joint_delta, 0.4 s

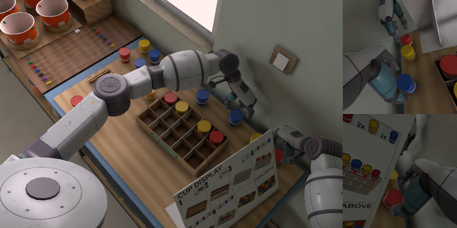R joints 119 69 -87 90 104 -54 -26, 790 -431 108, 0 0 -100, 75 66 1, 48, tips 22 11 153, 22 104 155, 8 55 92. L joints 121 -1 -88 42 116 -67 -57, 886 -221 103, 1 0 -100, 6 100 0, 48, tips 21 -11 153, 22 -105 155, 9 -54 92. Torso joints 331. Camera 112 -285 1169, 49 24 -84, 48 -88 2

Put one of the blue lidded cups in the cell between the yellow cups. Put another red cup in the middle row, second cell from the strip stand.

R487501500499500511494495t500503500i500496500m500500500 L492496501493496503494495t500495500i500502499m500500500
